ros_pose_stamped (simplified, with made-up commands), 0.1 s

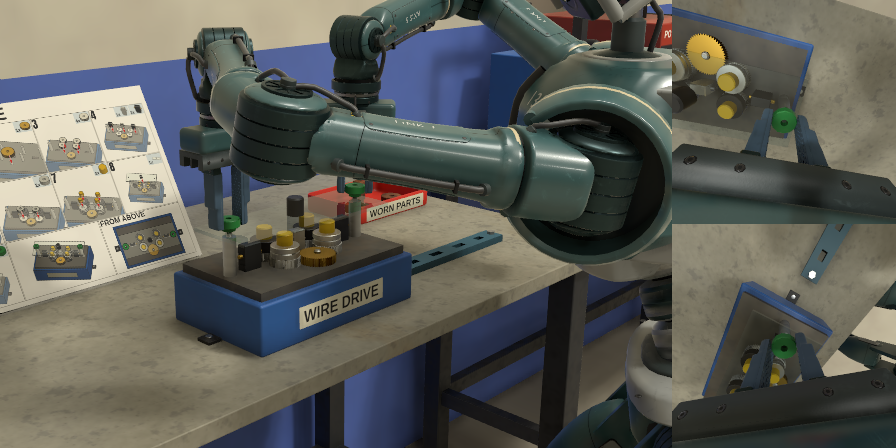R 393 -99 160, 1 0 -100, -96 -26 0, 29. L 497 114 160, 0 1 -100, 44 90 1, 28. Base. Camera -4 1191 514, 30 -91 -29, -95 -31 0
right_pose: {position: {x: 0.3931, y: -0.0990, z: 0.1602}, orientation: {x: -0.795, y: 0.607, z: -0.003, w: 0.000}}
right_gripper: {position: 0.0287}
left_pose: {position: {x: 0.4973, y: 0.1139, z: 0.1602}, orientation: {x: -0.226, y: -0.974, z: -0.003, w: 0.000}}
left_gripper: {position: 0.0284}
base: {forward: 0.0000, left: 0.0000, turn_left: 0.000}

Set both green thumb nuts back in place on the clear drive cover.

right_pose: {position: {x: 0.3930, y: -0.0989, z: 0.1602}, orientation: {x: -0.794, y: 0.608, z: -0.003, w: 0.000}}
right_gripper: {position: 0.0437}
left_pose: {position: {x: 0.4972, y: 0.1139, z: 0.1602}, orientation: {x: -0.226, y: -0.974, z: -0.003, w: 0.000}}
left_gripper: {position: 0.0384}
base: {forward: 0.0001, left: 0.0000, turn_left: 0.000}
